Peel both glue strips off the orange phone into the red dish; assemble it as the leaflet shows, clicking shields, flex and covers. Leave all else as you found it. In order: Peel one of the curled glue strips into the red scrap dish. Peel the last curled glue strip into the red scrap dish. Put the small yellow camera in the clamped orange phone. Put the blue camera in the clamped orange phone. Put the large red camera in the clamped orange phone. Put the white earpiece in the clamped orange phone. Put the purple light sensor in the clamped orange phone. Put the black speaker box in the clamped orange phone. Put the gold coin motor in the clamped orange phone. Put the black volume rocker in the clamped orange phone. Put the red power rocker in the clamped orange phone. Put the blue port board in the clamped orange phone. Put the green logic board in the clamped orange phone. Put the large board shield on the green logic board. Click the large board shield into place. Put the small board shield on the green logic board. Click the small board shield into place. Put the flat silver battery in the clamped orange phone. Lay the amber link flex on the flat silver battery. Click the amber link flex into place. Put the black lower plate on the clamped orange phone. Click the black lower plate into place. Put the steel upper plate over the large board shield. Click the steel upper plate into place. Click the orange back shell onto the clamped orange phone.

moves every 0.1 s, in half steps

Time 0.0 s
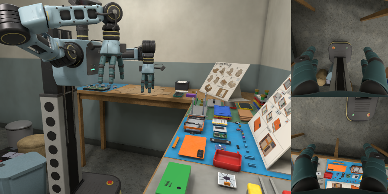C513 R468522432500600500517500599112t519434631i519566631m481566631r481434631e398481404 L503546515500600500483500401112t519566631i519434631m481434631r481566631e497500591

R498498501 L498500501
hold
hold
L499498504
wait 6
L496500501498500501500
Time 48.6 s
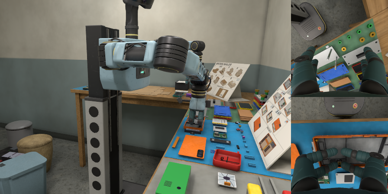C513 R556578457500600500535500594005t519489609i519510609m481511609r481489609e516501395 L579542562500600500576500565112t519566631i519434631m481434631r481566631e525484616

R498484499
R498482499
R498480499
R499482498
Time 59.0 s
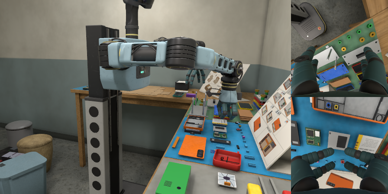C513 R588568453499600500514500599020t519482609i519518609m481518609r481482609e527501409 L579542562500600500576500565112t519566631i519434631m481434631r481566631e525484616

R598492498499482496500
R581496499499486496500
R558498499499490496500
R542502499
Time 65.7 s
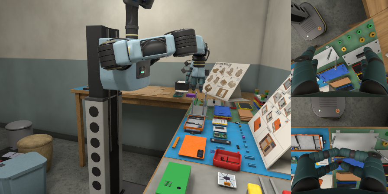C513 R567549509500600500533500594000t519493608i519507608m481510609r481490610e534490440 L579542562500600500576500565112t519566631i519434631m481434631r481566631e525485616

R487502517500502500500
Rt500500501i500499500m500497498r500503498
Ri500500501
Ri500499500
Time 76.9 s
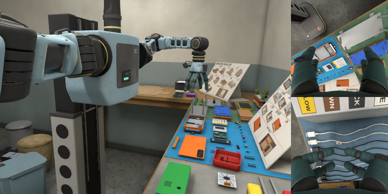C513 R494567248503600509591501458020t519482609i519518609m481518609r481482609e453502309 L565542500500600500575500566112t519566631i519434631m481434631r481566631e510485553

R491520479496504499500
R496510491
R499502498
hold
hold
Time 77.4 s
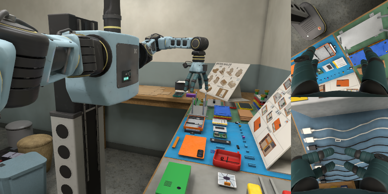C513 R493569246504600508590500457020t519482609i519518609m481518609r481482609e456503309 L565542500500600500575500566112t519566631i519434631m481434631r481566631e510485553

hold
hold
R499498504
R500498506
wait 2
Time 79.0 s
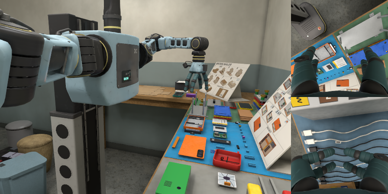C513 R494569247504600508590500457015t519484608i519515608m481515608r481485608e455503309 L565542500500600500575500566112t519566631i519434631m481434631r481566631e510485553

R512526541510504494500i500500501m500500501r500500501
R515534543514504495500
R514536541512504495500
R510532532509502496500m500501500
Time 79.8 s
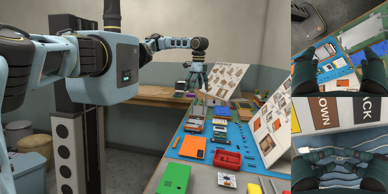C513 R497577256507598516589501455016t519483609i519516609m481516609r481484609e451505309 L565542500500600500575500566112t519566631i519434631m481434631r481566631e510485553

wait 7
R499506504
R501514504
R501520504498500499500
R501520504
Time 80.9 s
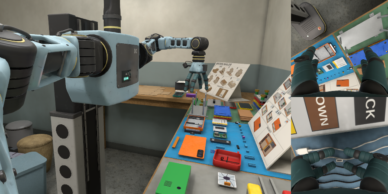C513 R497579256507598516589500455016t519483609i519516609m481516609r481484609e452505309 L565542500500600500575500566112t519566631i519434631m481434631r481566631e510485553

hold
R499506502
hold
hold
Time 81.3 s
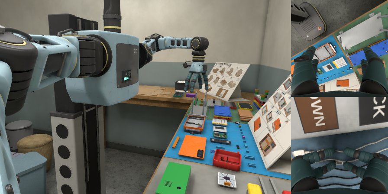C513 R497581256508599515589500455016t519483609i519516609m481516609r481484609e452506309 L565542500500600500575500566112t519566631i519434631m481434631r481566631e510485553

hold
Rt500505500i500495500m500495500r500505500
hold
Rt500505500i500495500m500495500r500505500
Rt500505500i500495500m500495500r500505500
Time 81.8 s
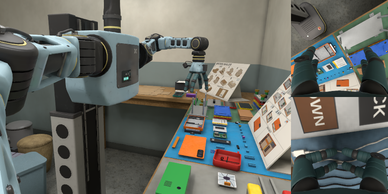C513 R497581256508599515589500455008t519488609i519512609m481513609r481488609e452506309 L565542500500600500575500566112t519566631i519434631m481434631r481566631e510485553

Rt500505500i500495500m500499500r500501500
Rt500505500i500495500m500500499r500500499
Rt500501500i500499500m500498499r500502499
Rt500500499i500498498m500496497r500505497
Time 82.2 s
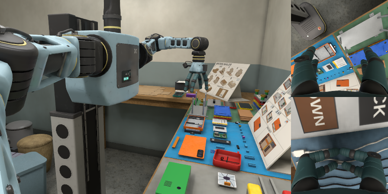C513 R497581256508599515589500455000t519493609i519507609m481512610r481489610e452506309 L565542500500600500575500566112t519566631i519434631m481434631r481566631e510485553

Ri500499498m500496498r500504498
Rt500501498i500497497m500494496r500506496
Rt500501499m500494497
hold
Rt500500501i500500499m500496498r500504498
R499492502
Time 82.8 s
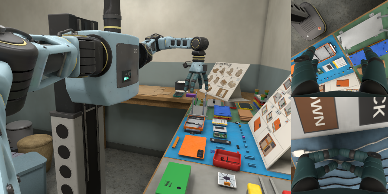C513 R497581256508599515589500455000t519493608i519507608m481512610r481489610e452506309 L565542500500600500575500566112t519566631i519434631m481434631r481566631e510485553

R499476502501498498500
R498452501501492498500t500501499i500498499m500495497r500505497
R498424501501480498500m500494496r500506496
R498396501500466500500
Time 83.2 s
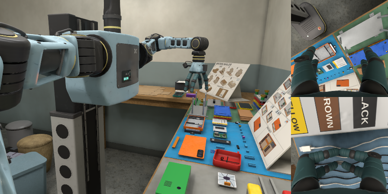C513 R497573256508598516592499461000t519493608i519506608m481512610r481489610e450504309 L565542500500600500575500566112t519566631i519434631m481434631r481566631e510485553

R499370504500452500500t500499500i500499500m500496498r500504498
R503352513499444498500
R508344533499440498500
R516358564501438498500t500502499i500498498m500494496r500506496
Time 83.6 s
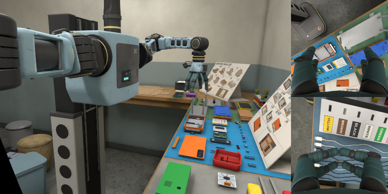C513 R498551259504599517599498489000t519492608i519506608m481512610r481489610e448501309 L565542500500600500575500566112t519566631i519434631m481434631r481566631e510485553

R523384599500438500500
R531420629500436500500
R536454651501436498500t500500501i500501500m500496497r500504497
R539478662502436499500t500499500i500501500
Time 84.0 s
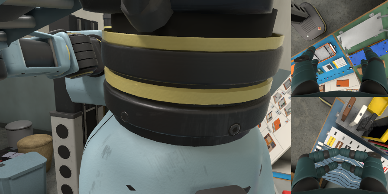C513 R502539275499599516598497519000t519493608i519506608m481512610r481489610e442500310 L565542500500600500575500566112t519566631i519434631m481434631r481566631e510485553

R540492666504436499500t500500499i500499500
R541496669504436499500t500501499i500498499m500495497r500505497
R541498669504436499500r500506496
R541500669504436499500i500498499
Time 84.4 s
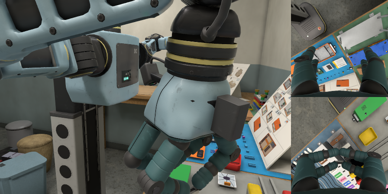C513 R509537304494599515583497555000t519493608i519506608m481512610r481489610e439501310 L565542500500600500575500566112t519566631i519434631m481434631r481566631e510485553

R541500669504436499500i500499500m500496497r500504497e537482493 Le501500498
R541500669506436500500i500499500
R541500669507436498500i500500499
R539500668506436500500i500500499
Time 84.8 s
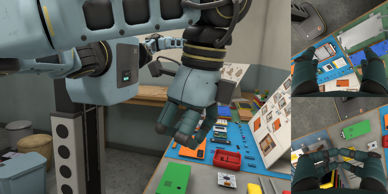C513 R516538330489599513559496581000t519493608i519507608m481512610r481489610e447497309 L565542500500600500575500566112t519566631i519434631m481434631r481566631e510485553

R539500668506436500500
R539500668504436499500m500496498e611454510
R539502668506436500500i500498499m500494496r500506496e623450521
R539500668506436500500
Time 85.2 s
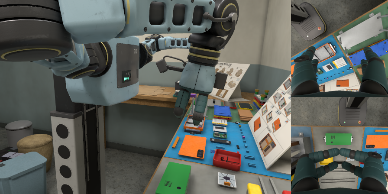C513 R523538356485598509528495596000t519493608i519507607m481512610r481489610e463491310 L565542500500600500575500566112t519566631i519434631m481434631r481566631e510485553

R539502668506438500500
R539500668506438500500i500499500m500496497r500504497
R539502668506438500500i500500501e646468581
R539500668506436500500i500499500e641470599
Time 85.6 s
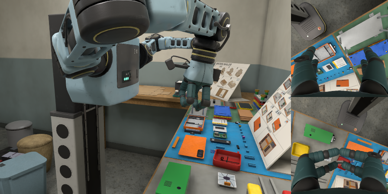C513 R529538382482598505494494600000t519493608i519507608m481512610r481489610e486484320 L565542500500600500575500566112t519566631i519434631m481434631r481566631e510485553

R539500670506436500500i500500499
R539500670506436500500i500499499m500496498
R539502670504436499500
R537502668504436499500m500495497r500505497e600502652
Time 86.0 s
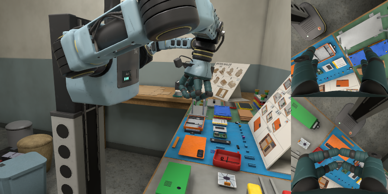C513 R536537408480598500460492591000t519493608i519507608m481512610r481489610e507482339 L565542500500600500575500566112t519566631i519434631m481434631r481566631e510485553

R537506668504436499500m500496498r500504498e583504661
R536518665506438502500e567516665
R534542658506438502500e552534666
R527572636504438501500e538548651
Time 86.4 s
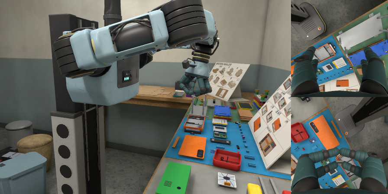C513 R542541434479598494432490572000t519493608i519507608m481512610r481489610e519483365 L565542500500600500575500566112t519566631i519434631m481434631r481566631e510485553

R519606605504438499500r500504497e525564621
R510624569504442499500e516568587
R504628538504448499500e509568556
R500616516504454499500e505556535
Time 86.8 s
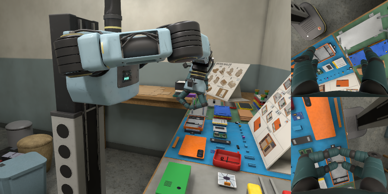C513 R545557445481598490414488550000t519493608i519507608m481512610r481489610e522493381 L565542500500600500575500566112t519566631i519434631m481434631r481566631e510485553

R498600506502462499500m500496497
R496580501502470499500
R496560501
R496540499
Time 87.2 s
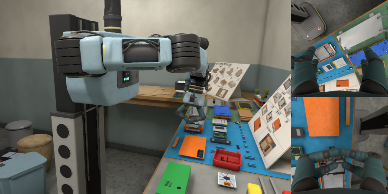C513 R545572445483598487406488533000t519493608i519507608m481512610r481489610e523500384 L565542500500600500575500566112t519566631i519434631m481434631r481566631e510485553

hold
hold
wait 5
R497500497
hold
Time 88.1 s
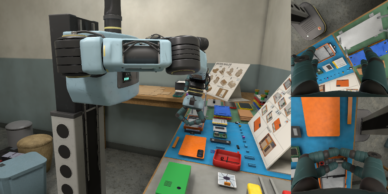C513 R545574445483598488406488533000t519493608i519507608m481512610r481489610e523502384 L565542500500600500575500566112t519566631i519434631m481434631r481566631e510485553

hold
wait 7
R501504498
R501508498500498500500
R501512498
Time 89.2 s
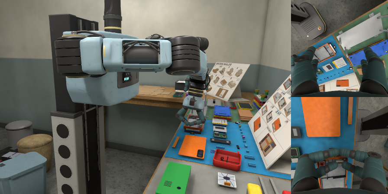C513 R545575445483598487406488533000t519493608i519507608m481512610r481489610e523502384 L565542500500600500575500566112t519566631i519434631m481434631r481566631e510485553

R499512498
R499510498500500500500
Rt500499500
Rt500498500i500502500m500498498r500502498
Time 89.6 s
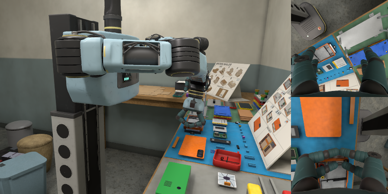C513 R545577445483598487406488532000t519492608i519507608m481512610r481489610e523503385 L565542500500600500575500566112t519566631i519434631m481434631r481566631e510485553

Rt500495501i500506501m500501499r500498499
R498500499t500493501i500508501m500503499r500496499
Ri500507501r500496500
hold
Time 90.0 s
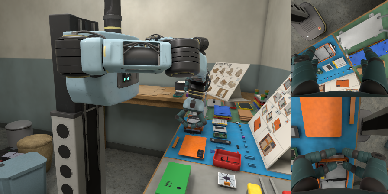C513 R545577445483598487406488532012t519486609i519514609m481514609r481486609e523503385 L565542500500600500575500566112t519566631i519434631m481434631r481566631e510485553

hold
R498496499
R498490499
R500484500
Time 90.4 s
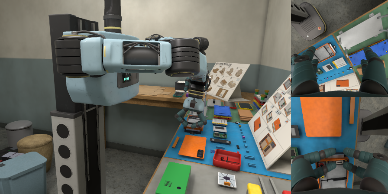C513 R545576445483598487406488532015t519485609i519515609m481515609r481485609e523503385 L565542500500600500575500566112t519566631i519434631m481434631r481566631e510485553

R502482501
R502482501
R500482500
hold
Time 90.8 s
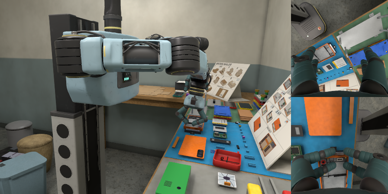C513 R546573445483598487406488532015t519485609i519515609m481515609r481485609e523502385 L565542500500600500575500566112t519566631i519434631m481434631r481566631e510485553

R498492499
hold
hold
hold
R491488502
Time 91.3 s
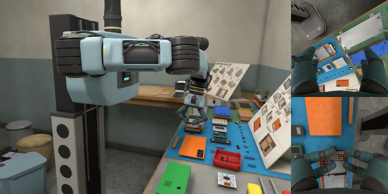C513 R546573445483598487406488532015t519485609i519515609m481515609r481485609e523502385 L565542500500600500575500566112t519566631i519434631m481434631r481566631e510485553

R484474506
R468456512
R450442515e499462498
R435432519
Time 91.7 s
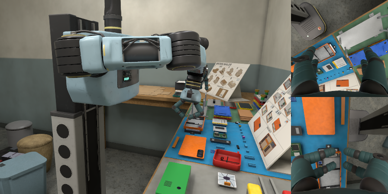C513 R541566447483598487406488532015t519485609i519515609m481515609r481485609e523499384 L565542500500600500575500566112t519566631i519434631m481434631r481566631e510485553

R426428521
R428432522
R434440521
R446450516
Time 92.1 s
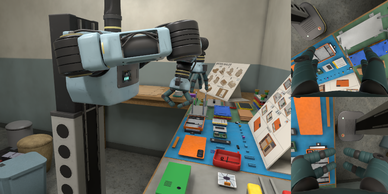C513 R530556451484598487406488532015t519485609i519516609m481515609r481485609e522492384 L565542500500600500575500566112t519566631i519434631m481434631r481566631e510485553

R457460513
R471476507
R482486504
hold
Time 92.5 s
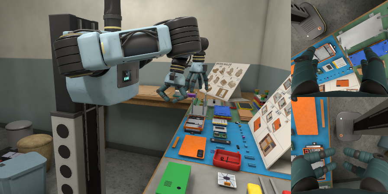C513 R526552452483598487406488532015t519485609i519516609m481515609r481485609e522490384 L565542500500600500575500566112t519566631i519434631m481434631r481566631e510485553

R496498499
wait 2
B500502500
B499509500
B498519500
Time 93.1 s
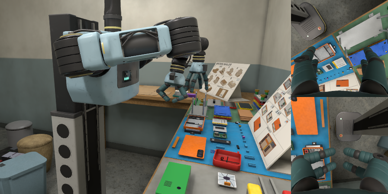C513 R526552453483598488406488532015t519485609i519516609m481515609r481485609e522490385 L565542501500600500575500566112t519566631i519434631m481434631r481566631e510485555

B497529499
B496538499
B496546499
B495553500
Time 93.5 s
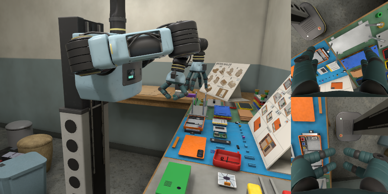C513 R529552467483598487406488532015t519485609i519516609m481515609r481485609e525490400 L569542515500600500575500566112t519566631i519434631m481434631r481566631e514485569

B494557499
B494559499
B494560499
B494559499
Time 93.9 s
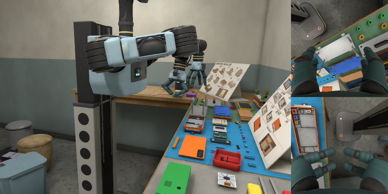C513 R535552491483598487406488533015t519485609i519516609m481515609r481485609e530490423 L574542539500600500575500566112t519566631i519434631m481434631r481566631e520485592

B494557499
B495552499
B496546500
B496538499
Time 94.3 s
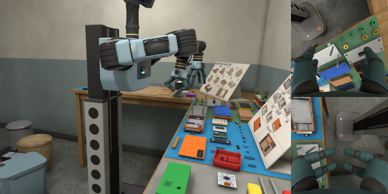C513 R540552512483598487406488533015t519485609i519516609m481515609r481485609e535490443 L580543560500600500576500566112t519566631i519434631m481434631r481566631e525485613

B497529499
B498520499
hold
hold
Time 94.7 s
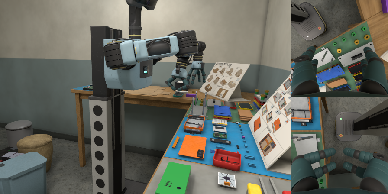C513 R542552521483598487406488533015t519485609i519516609m481515609r481485609e537490452 L582543568500600500576500565112t519566631i519434631m481434631r481566631e528485622

hold
hold
hold
hold
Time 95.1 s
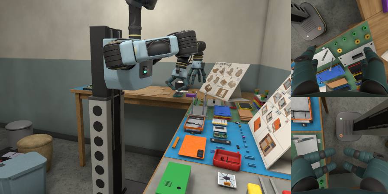C513 R542552520483598488406488533015t519485609i519516609m481515609r481485609e537490452 L582542567500600500576500565112t519566631i519434631m481434631r481566631e527485621

hold
hold
hold
R503492488500502500500t500501500i500499500m500499500r500501500
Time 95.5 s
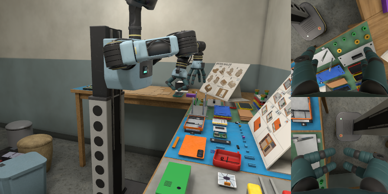C513 R542552520483598487406488533015t519485609i519516609m481515609r481485609e537490452 L582542568500600500576500565112t519566631i519434631m481434631r481566631e527485621

R513486476501508498500t500502499i500496498m500496498r500504498
R528482452501520498500t500501499i500499499m500499499r500501499
R541484426503534497500t500502499i500497498m500496498r500503498
R553490396504550495500t500501500i500499500m500499500r500501500
